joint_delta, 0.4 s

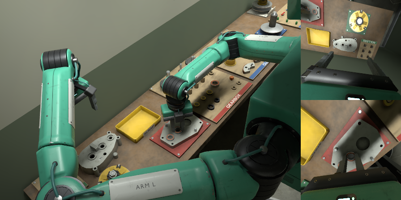R joints 71 14 -86 107 -108 95 -49, 452 44 34, 1 0 -100, -63 -77 0, 24. L joints 94 55 -77 96 -86 106 -139, 595 348 264, 1 -1 -100, 0 100 -1, 110. Torso joints 613. Base. Camera -32 628 880, 54 -51 -67, -75 -66 -10

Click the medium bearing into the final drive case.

R505504503506508503503499 L502499501498501503500500 T498 B500500500
